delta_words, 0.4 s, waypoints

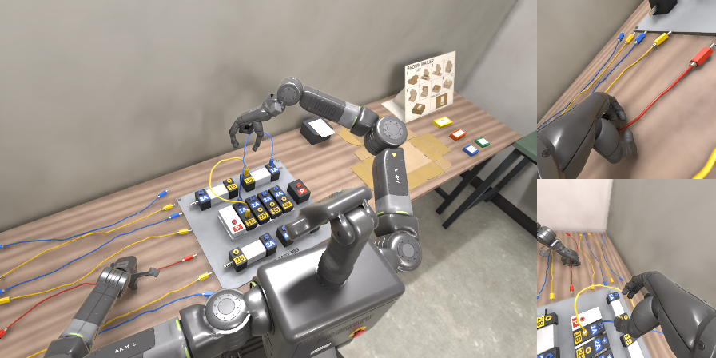R -4 712 737, -7 95 -30, -97 0 24, 45, tips 15 17 124, 23 77 125, 7 77 125, -10 40 66, -22 39 60. L -341 1065 432, 2 100 -5, 27 -5 -96, 10, tips 17 -29 106, 18 -63 108, 6 -43 74, -10 -40 66, -22 -40 60. Base. Camera 1863, 7 76 64, 100 -10 0

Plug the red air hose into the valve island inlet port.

R right 0 open 1t500500500i500500500m500500500r500500499l501501500 L down 3 tipaway 0 close 2t500497500i500501500m500500500r500500500l500500500 B500500500
